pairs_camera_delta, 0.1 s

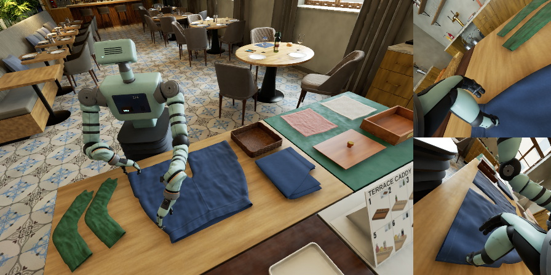R -399 188 1089, 7 78 63, 100 -9 0, 50, tips 13 8 105, 18 71 106, 4 71 105. L -170 348 862, 7 78 62, 45 -58 68, 51, tips 13 -7 105, 18 -71 105, 4 -71 105. Base. Camera 853, -6 -78 -62

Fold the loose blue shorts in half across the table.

R: position x=+3 y=+5 z=+6 rotation rx=-0.3 ry=-0.2 rz=+0.3 grip=+1 thumb thumb_x=+0 thumb_y=-1 thumb_z=+0 index index_x=+0 index_y=+0 index_z=+0 middle middle_x=-1 middle_y=+0 middle_z=+0 | L: position x=+5 y=+6 z=+5 grip=+1 thumb thumb_x=+0 thumb_y=+0 thumb_z=+0 index index_x=+0 index_y=+0 index_z=+0 middle middle_x=+0 middle_y=+0 middle_z=+0 | base forward=+0 left=+0 turn_left=+0.0
